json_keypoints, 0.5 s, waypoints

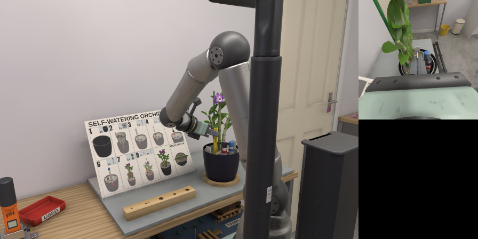R 414 -133 223, 0 -90 -44, -100 -1 1, 1. Base. Camera -414 547 562, 82 -51 -25, -53 -85 -2
{"arm": {"points": [413.7, -25.6, 276.2, 424.5, -133.1, 223.0, 404.0, -133.3, 223.2]}, "base": [0.0, 0.0, 0.000]}

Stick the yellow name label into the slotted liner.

{"arm": {"points": [413.7, -25.7, 266.5, 425.2, -133.2, 213.3, 403.2, -133.4, 213.5]}}
